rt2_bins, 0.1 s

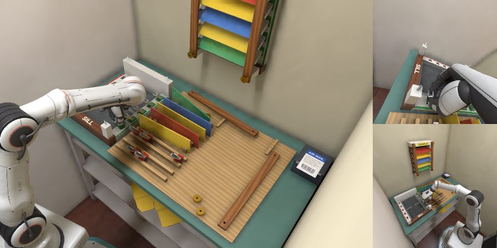R 600 9 92, -2 6 -100, 56 82 4, 9, tips 22 50 176, 34 85 178, 8 77 175, -15 61 79, -31 60 72. Base. Camera -129 -638 1034, 64 28 -72, 42 -91 2

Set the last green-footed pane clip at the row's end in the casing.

0 128 128 127 128 128 128 255 128 128 128 128 128 128 128 128 128 128 128 128 128 128 128 128 128 128
